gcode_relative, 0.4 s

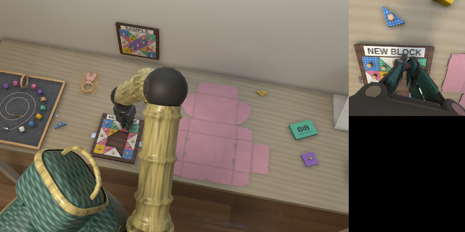R 548 195 844, 1 0 -100, 10 -100 0, 10. Base. Camera 22 -312 2251, 42 22 -88, 51 -86 3

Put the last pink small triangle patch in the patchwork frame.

G91 G1 X2.6 Y-0.9 Z-8.0 A0.0 B0.0 C0.0 S6.7
